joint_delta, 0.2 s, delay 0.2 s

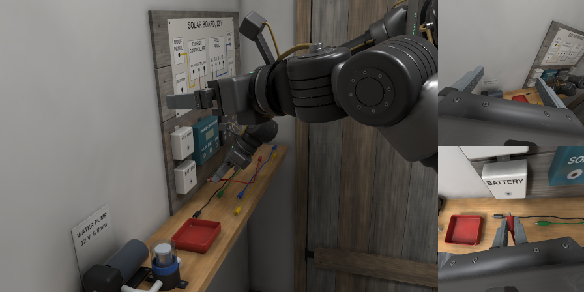R joints 65 12 -95 83 -37 -52 -60, 626 -10 107, 65 17 -74, 25 -97 -1, 14. L joints -15 50 52 136 -57 -2 -97, 448 430 447, 90 -41 -15, -41 -91 -1, 110. Torso joints 917. Base. Camera 210 959 553, 36 -88 -31, -93 -36 -6

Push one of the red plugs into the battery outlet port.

R477421560376441439569486 L500500500501500499501500
